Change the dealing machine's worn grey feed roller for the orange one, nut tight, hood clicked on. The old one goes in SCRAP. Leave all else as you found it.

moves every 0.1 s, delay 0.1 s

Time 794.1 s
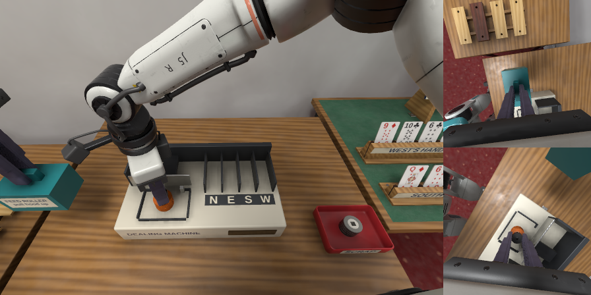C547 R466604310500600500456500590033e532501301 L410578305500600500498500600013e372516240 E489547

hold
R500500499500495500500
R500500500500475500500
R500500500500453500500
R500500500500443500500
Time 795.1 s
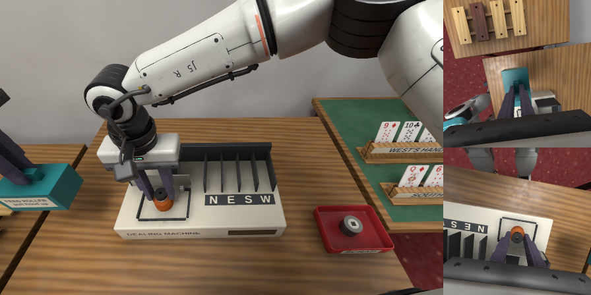C547 R466604310501600500401500484036e536509306 L410578305500600500498500600013e372516240 E489547

R500500500500441500500
R500500500500441500500
R500500500500441500500
R500500500500440500500
R500500500500441501500e502508503
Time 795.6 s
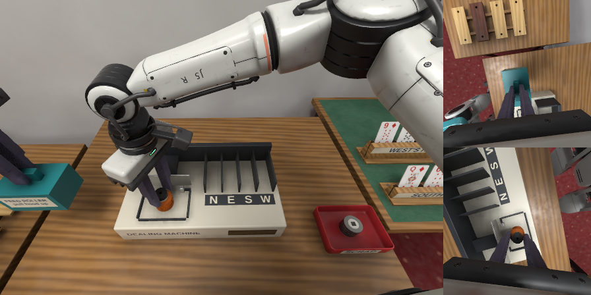C547 R466604309500600500483500402036e539517309 L410578305500600500498500600013e372516240 E489547

R500500500500441501500
R500500500500441500500
R500500500500441500500
R499500500500441500500
R500500499500441500500e501504501
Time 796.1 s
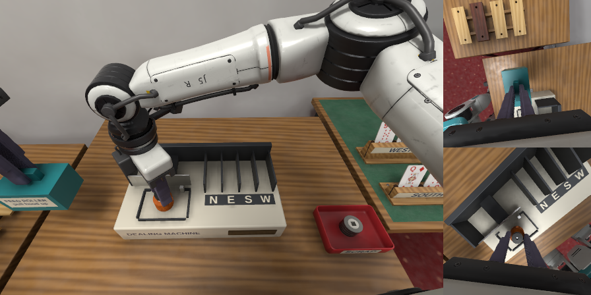C547 R466603310500600500581500442036e540522311 L410578305500600500498500600013e372516240 E489547

R500500500500441500500
R500500500500441500500
R500500500500441500500
R500500500501441500500
R500500500500441500500
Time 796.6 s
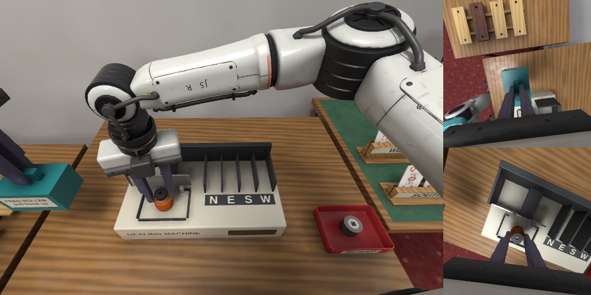C547 R466603310500600500592500538036e540524311 L410578305500600500498500600013e372516240 E489547

R500500500500444500480
R500500500500465500500
hold
R500500500
hold
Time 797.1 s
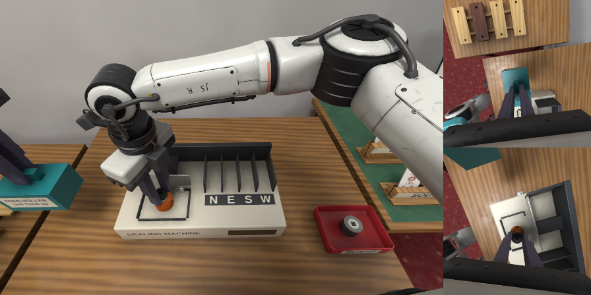C547 R466604310500600500541500591027e541527312 L410578305500600500498500600013e372516240 E489547

hold
R500500500500525500500e500494499
R500500500500550500500
R500500500500558500500
R500500500500559500500
R500500500500559500500
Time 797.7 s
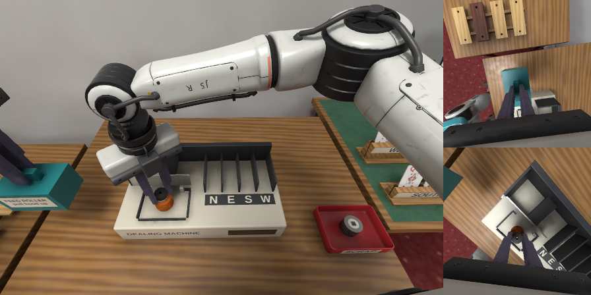C547 R466603310500600500590500543027e540524311 L410578305500600500498500600013e372516240 E489547

R500500500500559500500
R500500500500559500500e498491498
R500500500500559500500
R500500500500560500500
R500500500500560500500
